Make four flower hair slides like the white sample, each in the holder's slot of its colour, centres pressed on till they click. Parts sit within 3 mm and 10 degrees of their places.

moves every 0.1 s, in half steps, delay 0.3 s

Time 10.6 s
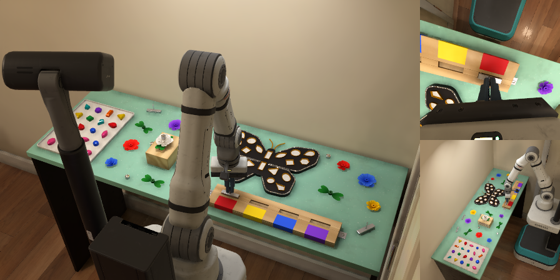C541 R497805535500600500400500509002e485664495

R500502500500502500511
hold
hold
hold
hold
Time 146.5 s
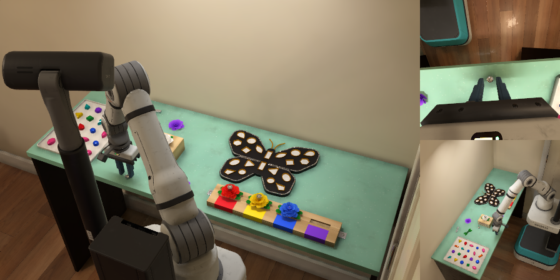C541 R409811564500600500410500543027e437681512

hold
R500500500500500500480
hold
hold
hold
hold
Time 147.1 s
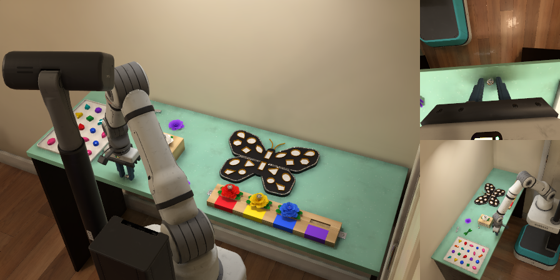C541 R408813563500600500410500543027e437682513

hold
R504484500
R514466497
R542456483
R571458472
R591466466
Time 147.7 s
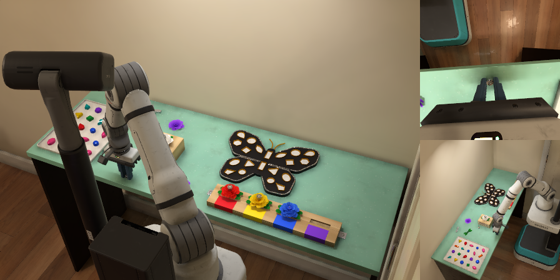C541 R409813563500600500410500543015e437681513

R598474461
R600482459
R600484461
R600486461
R602486461
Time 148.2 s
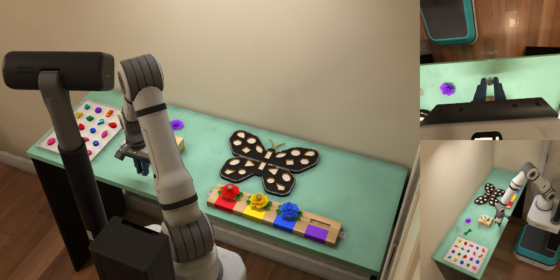C541 R424804558499600500410499543015e449671504

R602484461
R602484461
R600486461
R602486461
R602484461
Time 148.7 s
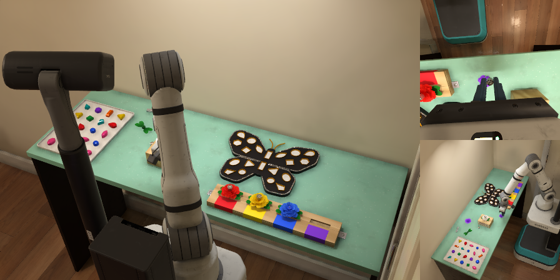C541 R454799547499600500410499543015e463663496

R602484461
R602486461
R602486461
R603486463498502498500
R603484463
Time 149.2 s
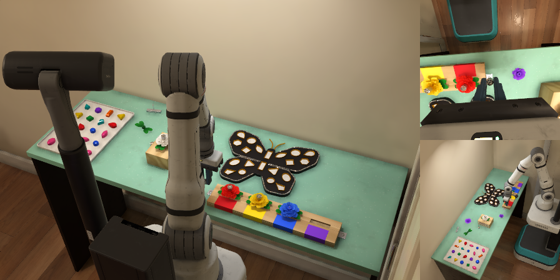C541 R480795537499600501410499543015e475659486

R603486463
R604486461
R604486461
R605486463
R602492461
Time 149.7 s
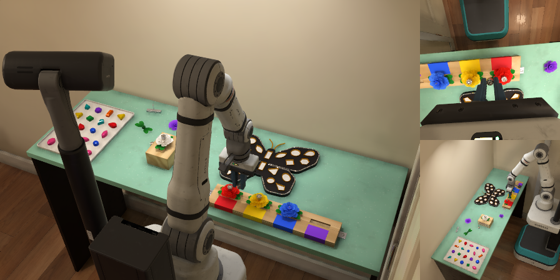C541 R507792527499600500410499544015e485657478

R601500463
R585520469
R564536477
R537540488
R514534497
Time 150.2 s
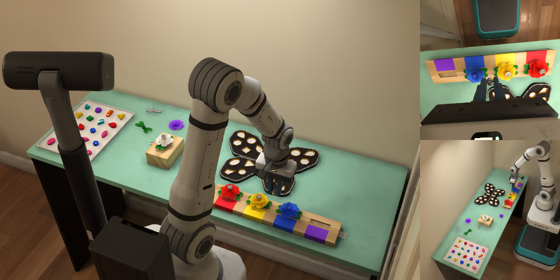C541 R534789517499600501410499544015e494658475

R502522500
R500514502
hold
R500502500
hold
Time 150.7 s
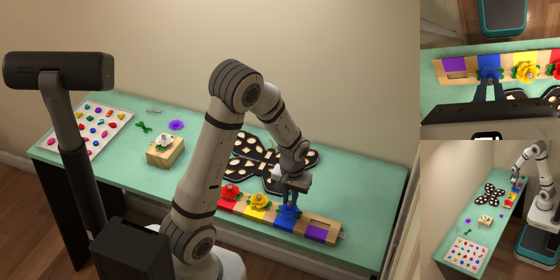C541 R543797514500600500410500544015e504662479

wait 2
R500502500
R500504500
R498506500
hold
R500502500
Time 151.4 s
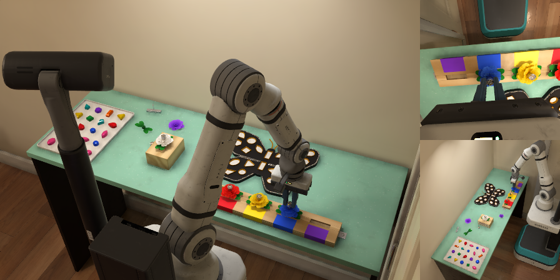C541 R543799514500600500410500544015e504663480

R500502500
R500504500
R500506500
R500508498
R500510500
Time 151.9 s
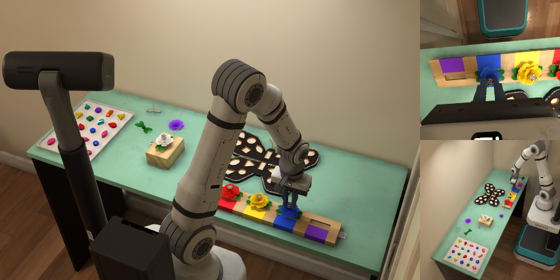C541 R542800514500600500410500544015e505663480

R500510500
R500512500
R500516500
R500518500
R500518500
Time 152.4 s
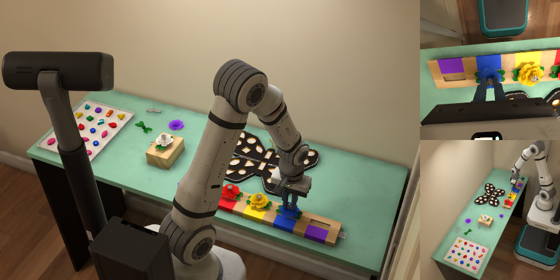C541 R542801514500600500410500544015e506664481

R500500500
hold
hold
hold
hold
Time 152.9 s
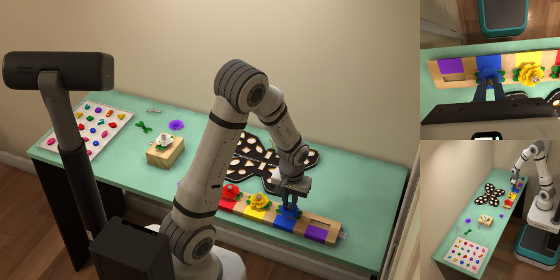C541 R543802514500600500410500544015e506664481

hold
R500500500500500500510
R500500500500500500508
hold
hold
hold
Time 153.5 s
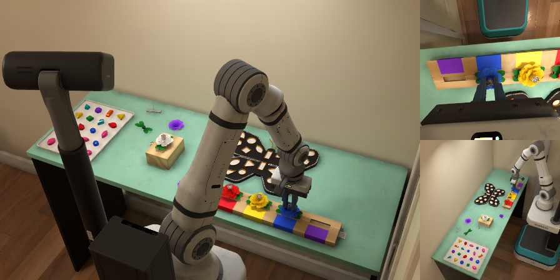C541 R543802514500600500410500544015e506664481

hold
R498484502
R493466509
R469458533502498498500
R446464562504496498494
R430480582506494497500
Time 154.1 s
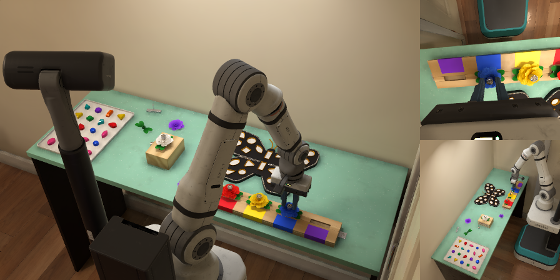C541 R542801514500600500410500544023e506664481

R427492586508492497500
R425498589508490497500
R425500589510490497500
R425502591512490497500
R425504589512488499500
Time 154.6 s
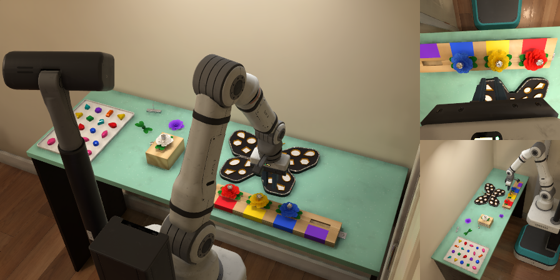C541 R527793532503600504408501539017e495661483

R423504589512488499500
R423502591512488497500
R423502591512488497500
R423502591512488499500
R423504591512488499500
